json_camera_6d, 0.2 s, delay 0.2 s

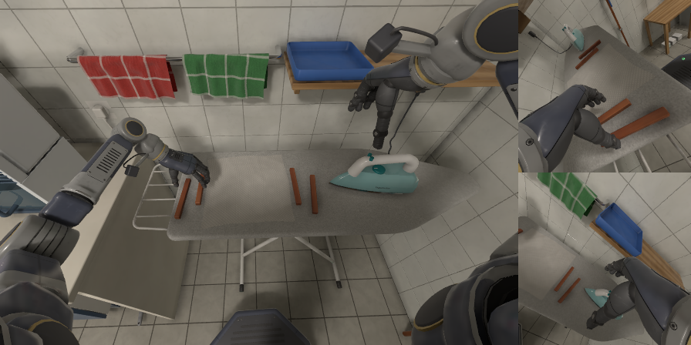R 210 -99 408, 0 64 77, -7 -77 64, 96, tips 15 -12 123, 21 106 124, 4 106 125, -13 107 122, -28 104 102. L -233 38 699, 0 64 77, -100 1 -1, 82, tips 15 2 126, 21 -95 126, 4 -97 125, -12 -98 122, -28 -100 105. Base. Camera 1494, 0 -64 -77
{"right": {"position": [0.210, -0.099, 0.408], "rotation": [-0.998, 0.050, -0.042, -0.066, -0.765, 0.641], "gripper": 0.096, "thumb": [0.015, -0.012, 0.123], "index": [0.021, 0.106, 0.124], "middle": [0.004, 0.106, 0.125], "ring": [-0.013, 0.107, 0.122], "little": [-0.028, 0.104, 0.102]}, "left": {"position": [-0.233, 0.038, 0.699], "rotation": [0.012, 0.766, -0.643, -1.000, 0.010, -0.006], "gripper": 0.082, "thumb": [0.015, 0.002, 0.126], "index": [0.021, -0.095, 0.126], "middle": [0.004, -0.097, 0.125], "ring": [-0.012, -0.098, 0.122], "little": [-0.028, -0.100, 0.105]}, "base": [0.000, 0.000, 0.000]}

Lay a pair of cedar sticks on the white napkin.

{"right": {"position": [0.210, -0.099, 0.408], "rotation": [-0.998, 0.051, -0.042, -0.066, -0.765, 0.640], "gripper": 0.096, "thumb": [0.015, -0.012, 0.123], "index": [0.021, 0.106, 0.124], "middle": [0.004, 0.106, 0.125], "ring": [-0.013, 0.107, 0.122], "little": [-0.028, 0.104, 0.102]}, "left": {"position": [-0.235, 0.053, 0.718], "rotation": [0.013, 0.767, -0.642, -1.000, 0.011, -0.007], "gripper": 0.066, "thumb": [0.015, -0.006, 0.126], "index": [0.021, -0.091, 0.127], "middle": [0.004, -0.093, 0.125], "ring": [-0.012, -0.098, 0.122], "little": [-0.028, -0.098, 0.105]}, "base": [0.000, 0.000, 0.000]}
